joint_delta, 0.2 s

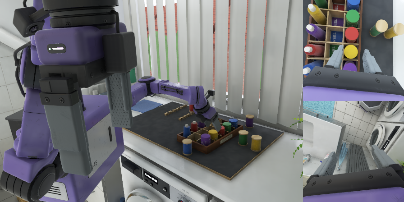R joints 162 -8 -52 59 86 -154 24, 403 -410 494, 0 0 -100, 0 100 0, 94. L joints 113 87 71 126 -81 -114 -52, 456 436 115, 31 42 -85, 80 -60 -1, 53. Torso joints 741. Base. Camera 546 -631 622, -32 89 -33, 95 31 -7

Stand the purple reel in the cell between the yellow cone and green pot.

L495474492371423584394500 B500500500
